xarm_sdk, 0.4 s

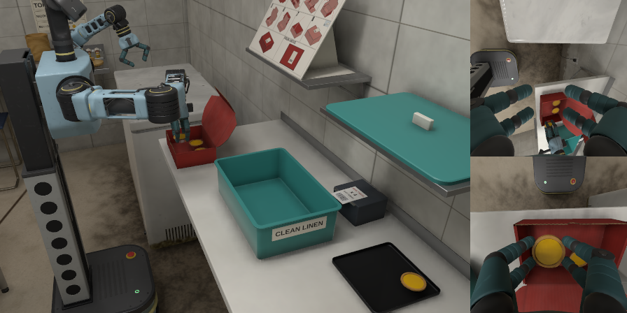R 398 -96 955, -1 0 -100, 2 100 -1, 38, tips 19 -27 130, 19 27 130, -19 28 130, -19 -28 131. L 319 305 1131, 31 -14 -94, 95 4 31, 41, tips 19 28 113, 19 -29 113, -19 -29 113, -19 28 113. Base. Camera 159 -1431 1602, 28 83 -48, 94 -33 -1
right.set_servo_cartesian([398.0, -96.0, 955.3, -179.7, -0.4, 179.0])
right.set_gripper_position(292)
right.move_thumb(18.6, -27.3, 130.5)
right.move_index(18.6, 27.3, 130.4)
right.move_middle(-18.6, 28.0, 130.5)
right.move_ring(-18.6, -27.8, 130.6)
left.set_servo_cartesian([318.9, 305.4, 1131.2, 161.9, 8.1, 89.6])
left.set_gripper_position(309)
left.move_thumb(18.5, 28.3, 112.8)
left.move_index(18.6, -28.5, 113.1)
left.move_middle(-18.6, -28.7, 112.9)
left.move_ring(-18.6, 28.3, 112.7)
base.move(0.0, 0.0, 0.0)

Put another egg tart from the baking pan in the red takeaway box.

right.set_servo_cartesian([403.6, -87.4, 951.2, -180.1, 0.0, 179.0])
right.set_gripper_position(182)
right.move_thumb(18.5, -25.0, 129.8)
right.move_index(18.6, 23.0, 129.7)
right.move_middle(-18.6, 24.3, 129.7)
right.move_ring(-18.6, -23.9, 129.9)
left.set_servo_cartesian([318.3, 305.0, 1131.5, 161.9, 8.1, 89.6])
left.move_thumb(18.5, 28.3, 112.9)
left.move_index(18.6, -28.0, 112.5)
left.move_middle(-18.6, -28.8, 112.8)
left.move_ring(-18.6, 28.6, 112.8)
base.move(0.1, -0.2, 0.0)
